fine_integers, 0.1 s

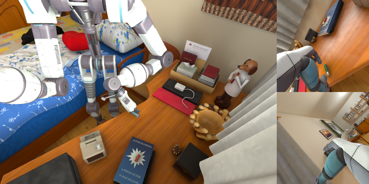R 763 -148 584, 75 66 -2, 63 -71 31, 119, tips 21 -14 152, 30 130 154, 6 130 155. L 295 276 29, -25 35 -90, -78 -63 -2, 29, tips 24 -24 134, 24 -93 136, 9 -54 93. Camera 850 250 833, -67 6 -74, 3 100 5
76276,-14787,58364,-17906,-10196,-19827,11900,2133,-1358,15191,2992,12957,15361,577,13024,15452,29542,27606,2950,-25967,12367,5726,2948,2415,-2356,13362,2431,-9266,13553,853,-5421,9273

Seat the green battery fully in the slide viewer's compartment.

76292,-14786,58352,-17904,-10196,-19823,11900,2124,-1353,15192,2996,12954,15362,572,13023,15453,29495,27840,1792,-25967,12370,5732,2969,2409,-2400,13359,2389,-9272,13550,855,-5421,9262
